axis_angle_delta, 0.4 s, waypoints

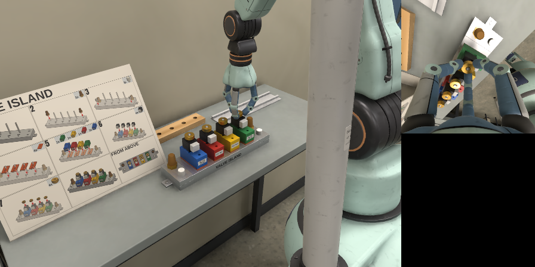R 358 -58 116, 0 1 -100, -100 -2 0, 22, tips 0 -19 147, 16 9 147, -16 9 147. Base. Camera -241 555 586, 66 -52 -54, -63 -78 -3

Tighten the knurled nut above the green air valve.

position: 0.0 -0.1 0.0; rotation: -0.10 0.18 0.98 0.1; gripper: 3.5; thumb: 0.0 -0.7 0.0; index: 0.6 0.3 0.0; middle: -0.6 0.4 0.0
base: 0.1 0.0 0.0
